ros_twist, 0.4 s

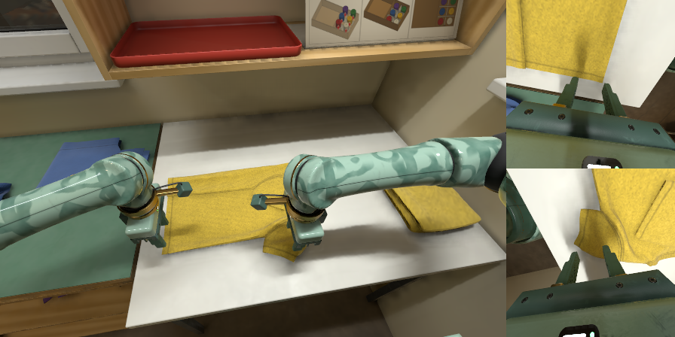R 364 -138 838, 1 -1 -100, 100 -1 1, 44. L 422 169 827, 1 0 -100, -100 0 -1, 45. Base. Head -9 49. Camera 165 -11 1318, 65 -10 -75, -15 -99 0

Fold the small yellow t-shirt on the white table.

right_twist: {linear: {x: -0.032, y: 0.009, z: -0.077}, angular: {x: 0.01, y: 0.02, z: 0.01}}
right_gripper: {position: 0.044}
left_twist: {linear: {x: -0.031, y: 0.000, z: -0.068}, angular: {x: 0.00, y: 0.00, z: 0.00}}
left_gripper: {position: 0.045}
cmd_vel: {linear: {x: 0.000, y: 0.000}, angular: {z: 0.000}}
head: {pan: 0.00, tilt: 0.00}
